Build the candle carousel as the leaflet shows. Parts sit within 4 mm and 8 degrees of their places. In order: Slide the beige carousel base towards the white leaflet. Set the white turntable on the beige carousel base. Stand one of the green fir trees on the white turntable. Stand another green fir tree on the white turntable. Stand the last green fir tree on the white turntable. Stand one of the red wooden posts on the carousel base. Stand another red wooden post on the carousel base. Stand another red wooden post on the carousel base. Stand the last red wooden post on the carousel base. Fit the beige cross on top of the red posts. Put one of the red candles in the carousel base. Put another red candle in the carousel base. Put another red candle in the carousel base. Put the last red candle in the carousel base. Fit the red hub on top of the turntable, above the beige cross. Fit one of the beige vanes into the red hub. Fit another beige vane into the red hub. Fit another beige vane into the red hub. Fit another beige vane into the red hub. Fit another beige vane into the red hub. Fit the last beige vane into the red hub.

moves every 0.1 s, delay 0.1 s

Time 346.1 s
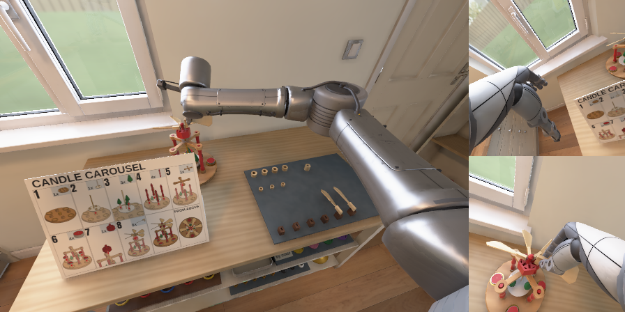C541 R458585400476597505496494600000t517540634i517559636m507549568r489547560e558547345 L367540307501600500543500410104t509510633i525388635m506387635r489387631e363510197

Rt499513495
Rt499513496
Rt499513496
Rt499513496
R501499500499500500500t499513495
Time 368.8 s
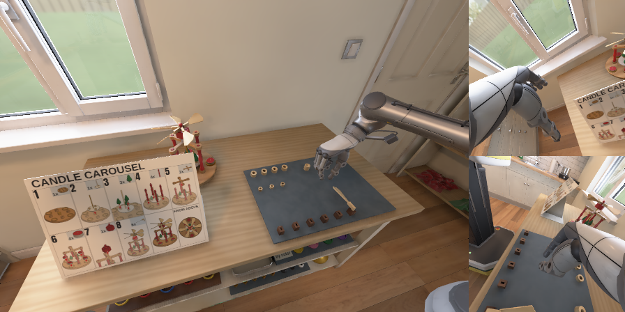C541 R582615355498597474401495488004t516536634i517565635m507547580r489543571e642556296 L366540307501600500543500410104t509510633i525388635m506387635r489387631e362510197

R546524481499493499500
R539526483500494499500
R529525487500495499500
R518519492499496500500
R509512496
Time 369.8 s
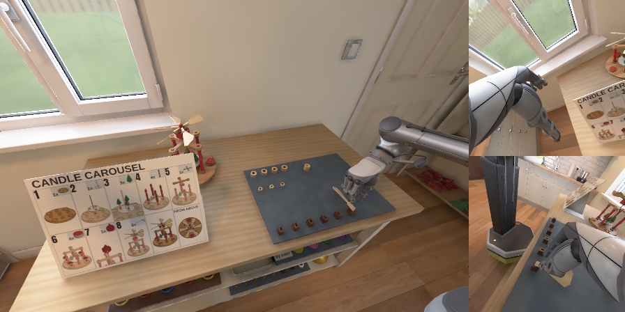C541 R606631346502596473403495474004t516536634i517565635m507547580r489543571e646558289 L366540307500600500543500410104t509510633i525388635m506387635r489387631e362510197

R499499499
R498499499
hold
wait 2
R500502499t500498500i500502500
R500505500
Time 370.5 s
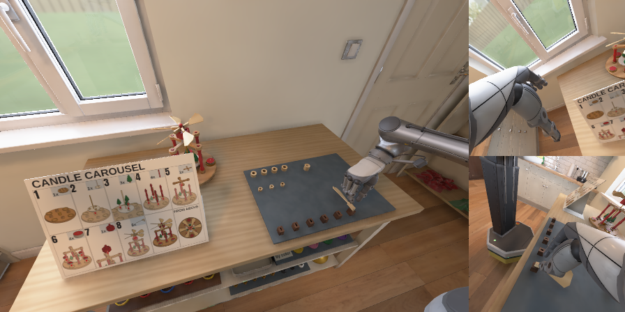C541 R606631346502596473403495474004t516536634i517565635m507547580r489543571e646558289 L366540307500600500543500410104t509510633i525388635m506387635r489387631e362510197

R500509500
R500513500501500500500i499501500
R500514500
R499512500
R499507500
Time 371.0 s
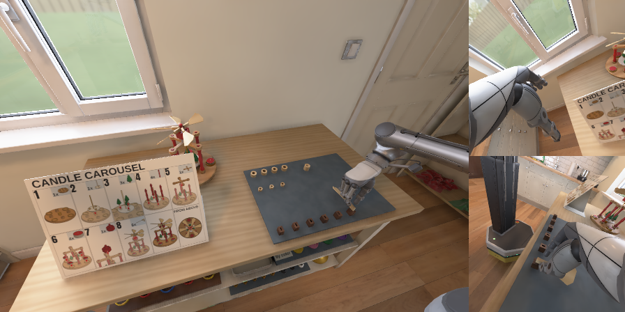C541 R606637346502596474403495475007t516534634i517567635m507547580r489543571e645562290 L366540307500600500543500410104t509510633i525388635m506387635r489387631e362510197

R500503500
R500501499
hold
hold
hold
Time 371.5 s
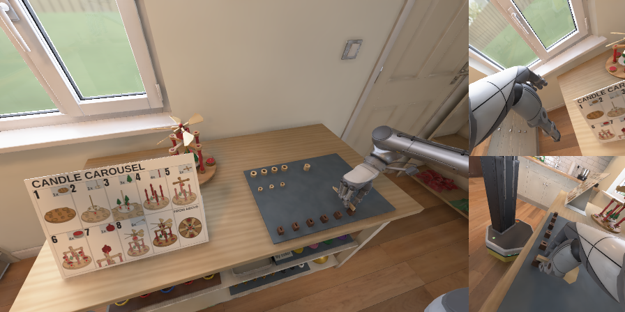C541 R606640346502597474403495474007t516534634i517567635m507547580r489543571e645564290 L366540307500600500543500410104t509510633i525388635m506387635r489387631e362510197

Rt500503500i500498500
Rt501505500i501496500
hold
Rt501504500i501496500
Rt501504500i500497500
Rt501504500i500496500
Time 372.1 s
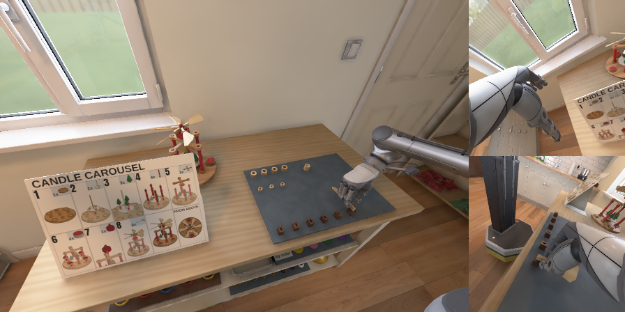C541 R606640346502597474403495474000t517539634i518562635m507547580r489543571e645563290 L366540307500600500543500410104t509510633i525388635m506387635r489387631e362510197

Rt500501499i500499499
R500499499t501506498i501494498m500500499r500500499
Rt501511496i502490496m500500496r500500497
Rt501512496i502489496
R500497499t501512496m500500497r500500497
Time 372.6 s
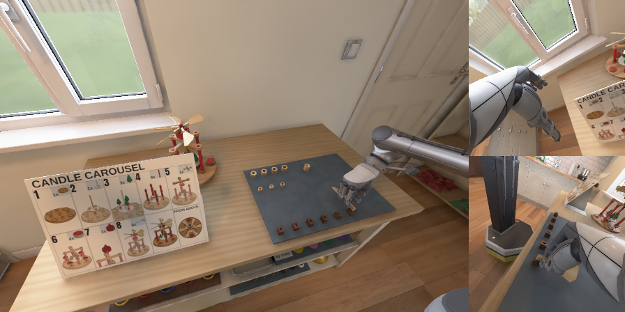C541 R606640346502597474403495474000t517541634i518561635m507547577r489544569e645563290 L366540307500600500543500410104t509510633i525388635m506387635r489387631e362510197

R500493499t501512496i501489496m500500497r500500497e500495501
R500486499t501511496m500500497r500500497e501489500
R499479499t501512496m500500497r500500497
R496472500500501500500t501512496m500500497r500501497
R492468503500503500500t501511496m500500497r500501497
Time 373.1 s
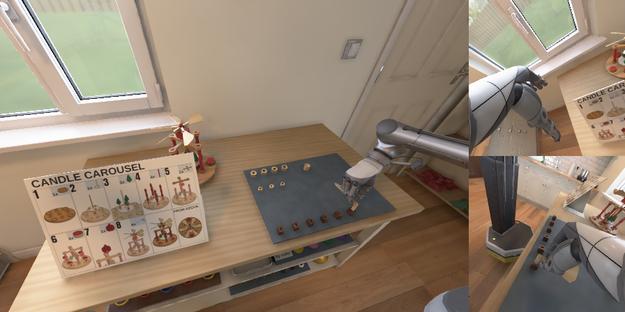C541 R606634346502597474403495474000t517541634i517561635m507547573r489544565e645559290 L366540307500600500543500410104t509510633i525388635m506387635r489387631e362510197

R484468507500507501500t501511496m500500497r500501497
R473469512500510501500t501511496m500500497r500501498
R463472516500513500500t501511496m500501498
R457477518500516500500t500511496m500501498r500502499
R454481518500517501500t500511496
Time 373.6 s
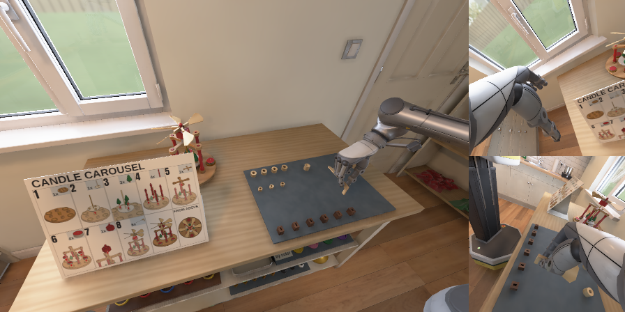C541 R591616353498597474400496492000t517541634i517560635m507548569r489545561e645553291 L366540307500600500543500410104t509510633i525388635m506387635r489387631e362510197

R453482518501517501500t500511496
R452483518501517501500t500511496e494498514
R452484518501518501500t500511496
R451484519501518501500t500511496
R451484518501517501500t500511496
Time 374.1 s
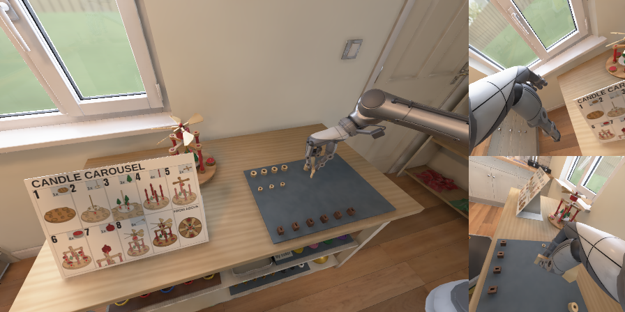C541 R565607363490597476403496524000t517541634i517560635m507549568r489547560e642552297 L366540307500600500543500410104t509510633i525388635m506387635r489387631e362510197

R451484518501518500500t500511496
R451485518502518500500t500511496
R450485517502518501500t500511496
R450486516502519501500t500511496
R450486516501519501500t500511496
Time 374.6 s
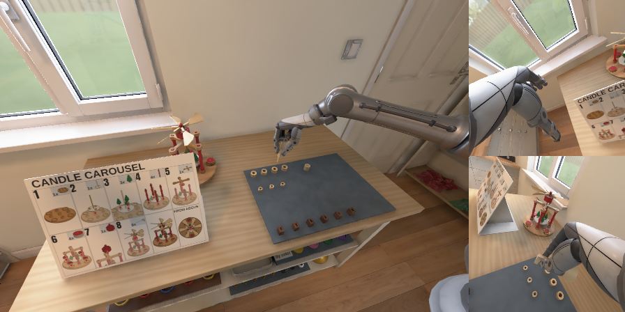C541 R538599373483597481416496555000t517541634i517560635m507549568r489547560e634554308 L366540307500600500543500410104t509510633i525388635m506387635r489387631e362510197

R450486516501518500500t500511496
R450487516502518500500t500511496
R450487516502519500500t500511496
R450487516501519500500t500511496e459506532
R450487516501519500500t500511496
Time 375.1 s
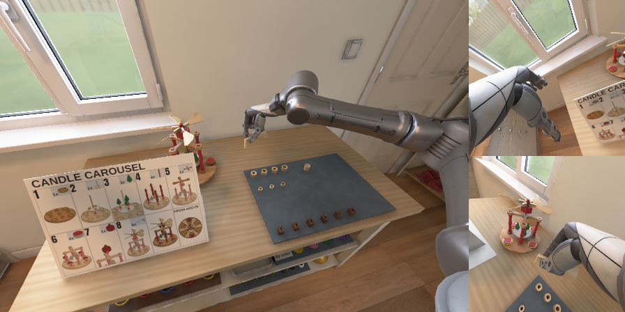C541 R510592382478597489440496580000t517541634i517560635m507549568r489547560e618557324 L366540307500600500543500410104t509510633i525388635m506387635r489387631e362510197

R450486516501519500500t500511497
R450486516502519500500t500511497
R450487516502519500500t500511496
R449487517501519500500t500512496
R450488516501518500500t499512496
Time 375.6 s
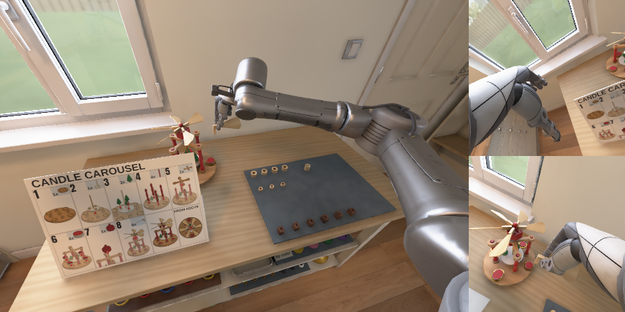C541 R483584391475597497471495596000t517541634i517560635m507549568r489547560e590558339 L366540307500600500543500410104t509510633i525388635m506387635r489387631e362510197

R451489516501518499500t499511496e434489513
R456495514501517499500t499511496e438490508
R464502511501515500500t499511496
R477507507502510500500t499511496
R489509504501506500500t499511496
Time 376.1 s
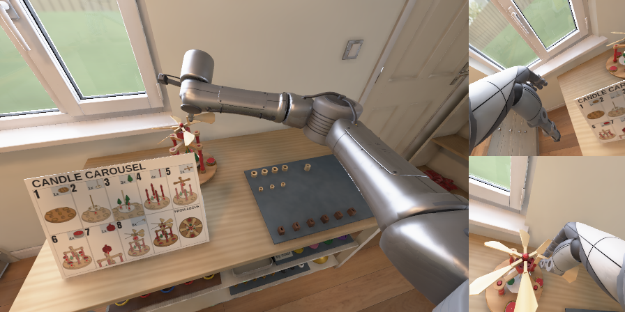C541 R460582399476597504500496600000t517541634i517560635m507549568r489547560e558554345 L367540307501600500543500410104t509510633i525388635m506387635r489387631e363510197

R497507501t499511496
Rt499511496
R501500499501500500500t499511496
Rt499511496
Rt499511496i502489496
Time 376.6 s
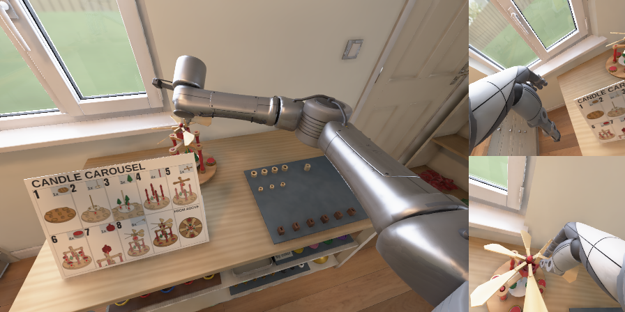C541 R457585399476597506504495600000t517541634i517560635m507549568r489547560e553555345 L367540307501600500543500410104t509510633i525388635m506387635r489387631e363510197

Rt499511496
Rt499511496
R503499499t499511496
Rt499511496
Rt499511497
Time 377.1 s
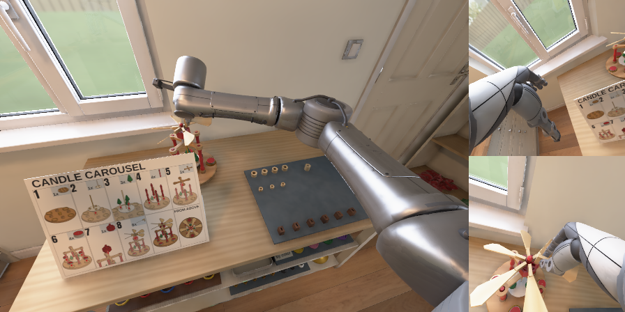C541 R458585399476597506504495600000t517541634i518560635m507549568r489547560e553555345 L367540307501600500543500410104t509510633i525388635m506387635r489387631e363510197

Rt499511497
Rt499512496
Rt499512496
R501500499500500499500t499512496
R500500499500501498500t499511496
R499501499500501497500t499511496
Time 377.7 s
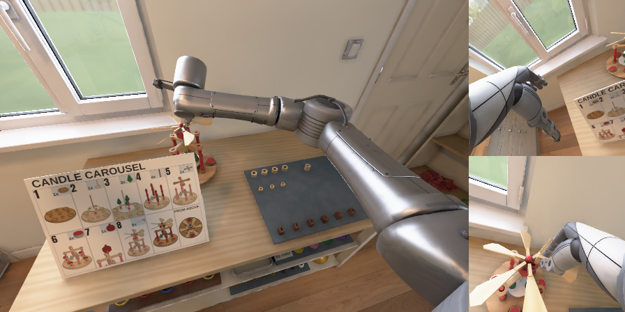C541 R458585400477597506504495600000t517541634i518560635m507549568r489547560e553555345 L367540307501600500543500410104t509510633i525388635m506387635r489387631e363510197

R498503499500501496500t499511496
R498504498501501497500t499511496
R499505498501501498500t499511496
R500507499t499511496
R501508499500500499500t499511496
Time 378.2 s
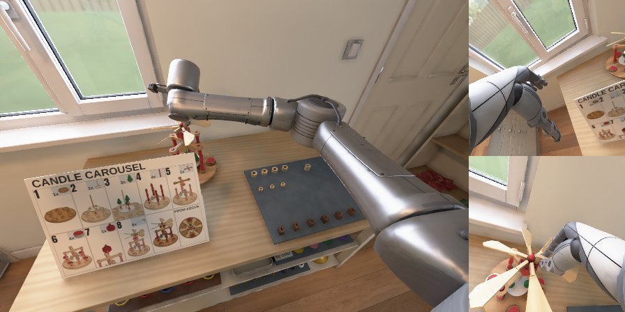C541 R457587399483598507505494600000t517541634i518560635m507549568r489547560e550555344 L367540307501600500543500410104t509510633i525388635m506387635r489387631e363510197

R502509498t499511496
R502509498t499511496
R502507499t499511496
R502504500500499501500t499511496
R503500500501495503500t499511496
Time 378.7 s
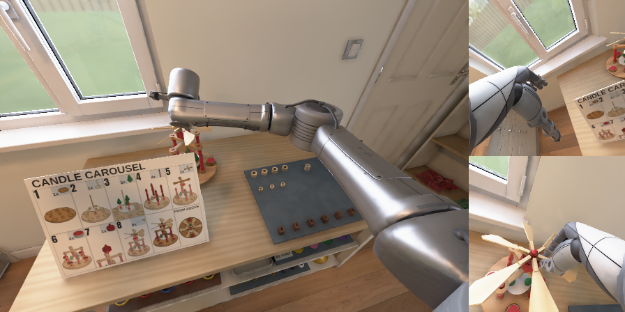C541 R457592399484598507505494600000t517541634i518560635m507549568r489547560e549558344 L367540307501600500543500410104t509510633i525388635m506387635r489387631e363510197

R504498501501490504500t499511496e514503501
R504499503501486505500t498511496e518502501
R503500504501484505500t498511496
R502500503501485503500t498511496
R501500502500487502500t498511497
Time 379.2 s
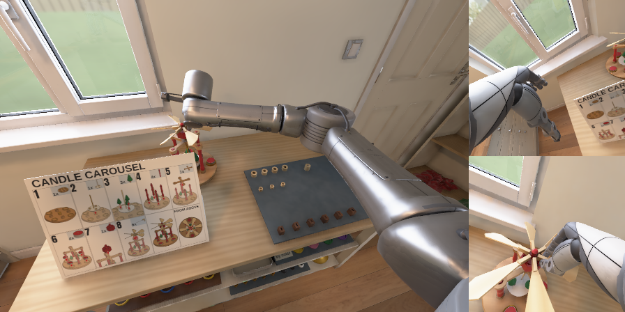C541 R457593401476597504486492599000t517541634i518560635m507549568r489547560e558560345 L367540307501600500543500410104t509510633i525388635m506387635r489387631e363510197

R501500501500493501500t498511497
Rt498512496
Rt498512496
Rt498512496
Rt498509497i501492497
Rt499503499i500497499
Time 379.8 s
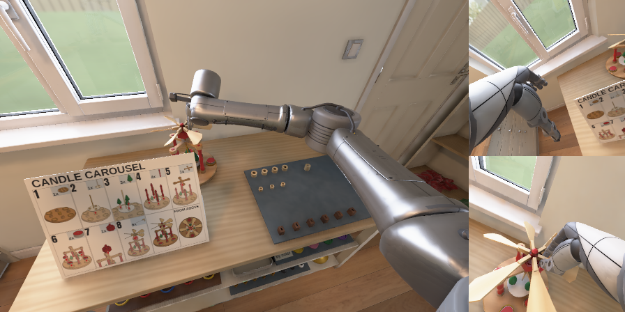C541 R457593401474597502475492596000t517541634i518560635m507549568r489547560e560560345 L367540307501600500543500410104t509510633i525388635m506387635r489387631e363510197

Rt500499500i500501500
hold
Rt500499500i500501500
Rt500499500
Rt500499500i500501500
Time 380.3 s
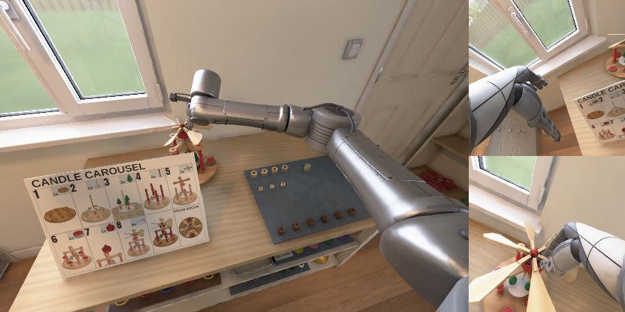C541 R457593401474597502475492596000t517539634i517562635m507549568r489547560e560560345 L367540307501600500543500410104t509510633i525388635m506387635r489387631e363510197

Rt500499500
R501498499
R501495499
R502491499t500499500m500500502r500499502
R502484499i500501500m500499505r500498506
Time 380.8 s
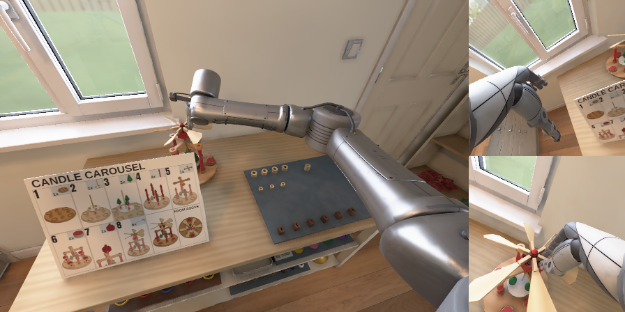C541 R457592401474597502475492596002t516538634i518563635m507549568r489547560e560560345 L367540307501600500543500410104t509510633i525388635m506387635r489387631e363510197

R502477499500499500500t500498500m500497506r500497507
R507474496500498498500i499501500m500499507r500498507
R516475494500497497500i499501500r500499505
R528481491500494495500m499501505e522481500
R538488488500492493500m499500502r500500502
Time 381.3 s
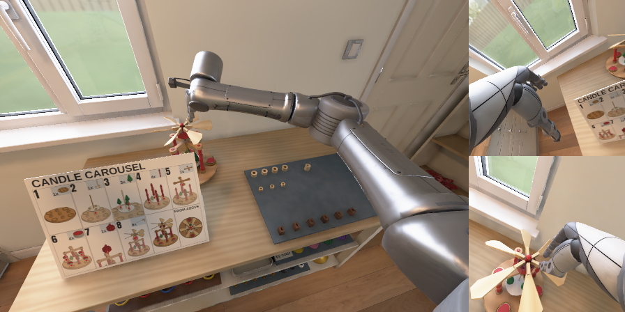C541 R460581400477597501472492596004t516536634i517564635m507547576r489544569e563553345 L367540307501600500543500410104t509510633i525388635m506387635r489387631e363510197

R545494486500492492500m500500502
R547498485499492492500m500500502
R547500484499492492500
R546501482500492492500
R544501482500493493500
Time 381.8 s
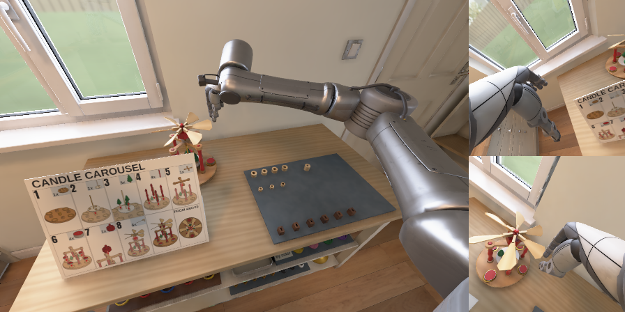C541 R483579393490600500458496590004t516536634i517565635m507547580r489544571e583548342 L366540307501600500543500410104t509510633i525388635m506387635r489387631e363510197

R539502483500494494500
R528501487500495495500
R517501491500497497500e512493494
R508500495e506496497
hold
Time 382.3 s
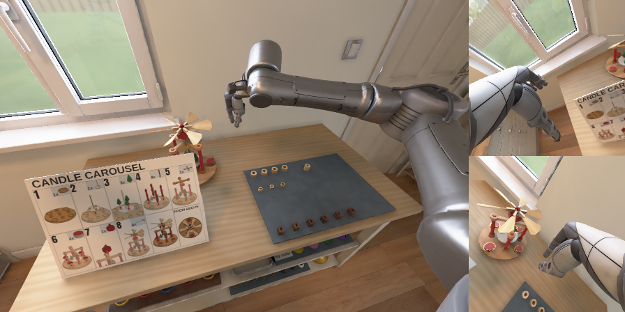C541 R501580386500600501449499586004t516536634i517565635m507547580r489544571e598545336 L366540307501600500543500410104t509510633i525388635m506387635r489387631e362510197

hold
hold
Rt499496500i499505500
Rt499492500i500508500
Rt498490500i499511500
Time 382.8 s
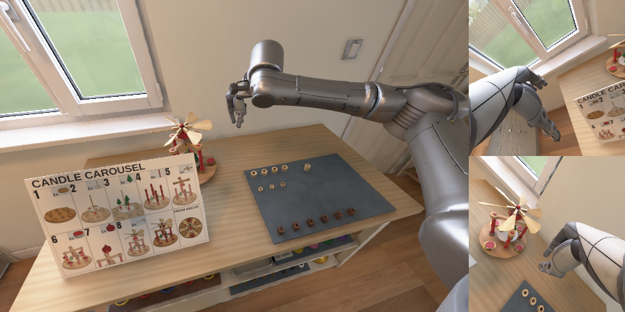C541 R502580386500600500449500586007t516534634i517567635m507547580r489544571e599545336 L366540307501600500543500410104t509510633i525388635m506387635r489387631e363510197

Rt498489500i499511500
Rt498489500i499511500
Rt498489500i500511500
Rt498489500i500511501
Rt498490499i500510500
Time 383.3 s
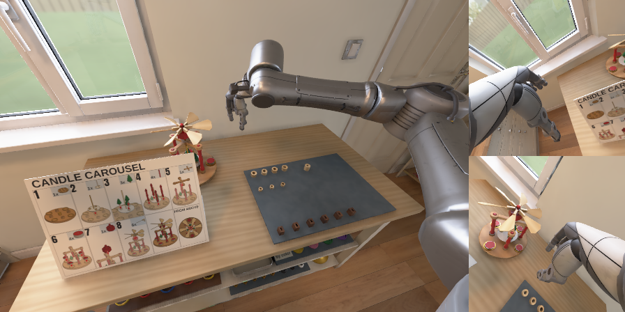C541 R501580386500600500449500586033t513517634i516585635m507547580r489544571e599545336 L366540307501600500543500410104t509510633i525388635m506387635r489387631e363510197

Rt499493500
hold
hold
hold
hold
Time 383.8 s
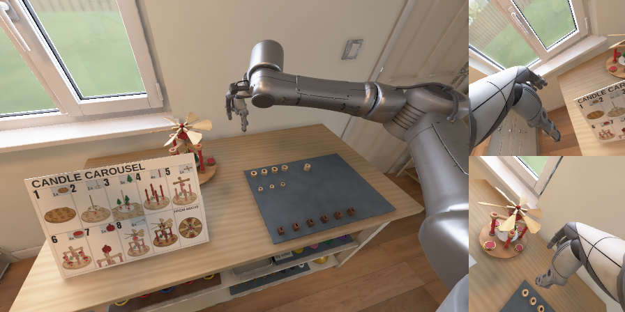C541 R501580386500600500449500586046t512508634i516593635m507547580r489544571e599545336 L366540307501600500543500410104t509510633i525388635m506387635r489387631e363510197

hold
hold
hold
hold
hold
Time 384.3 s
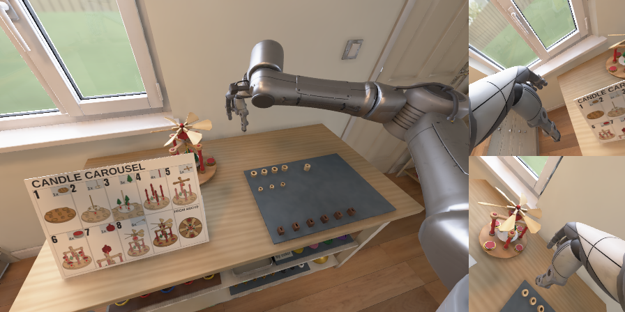C541 R501580386500600500449500586046t512508634i516593635m507547580r489544571e599545336 L366540307501600500543500410104t509510633i525388635m506387635r489387631e363510197

done
